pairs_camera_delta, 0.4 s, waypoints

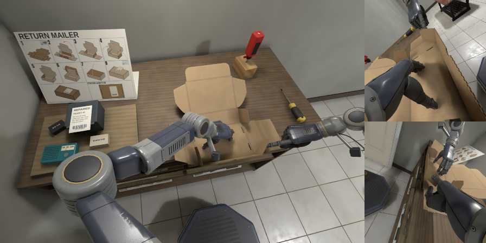R 426 109 683, -15 55 82, -99 -10 -12, 0, tips 27 83 87, 26 144 97, 5 40 64, -10 38 59, -21 38 55. L 146 88 687, -2 49 87, -94 30 -18, 96, tips 15 12 123, 21 -106 124, 4 -106 125, -12 -107 122, -28 -105 102. Base. Camera 1473, 2 -50 -87

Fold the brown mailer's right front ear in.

R: position x=-38 y=-27 z=+3 rotation rx=+4.3 ry=+1.3 rz=-7.4 thumb thumb_x=+0 thumb_y=+0 thumb_z=+0 index index_x=+1 index_y=+4 index_z=-5 middle middle_x=+0 middle_y=+0 middle_z=+0 ring ring_x=+0 ring_y=+0 ring_z=+0 little little_x=+1 little_y=+0 little_z=+0 | L: position x=-5 y=+7 z=+5 rotation rx=-1.4 ry=-1.6 rz=+1.2 grip=-8 thumb thumb_x=+0 thumb_y=-1 thumb_z=+0 index index_x=+0 index_y=+0 index_z=+1 middle middle_x=+1 middle_y=+13 middle_z=+2 ring ring_x=+0 ring_y=+0 ring_z=+0 little little_x=+0 little_y=+0 little_z=+0 | base forward=+0 left=+0 turn_left=+0.0
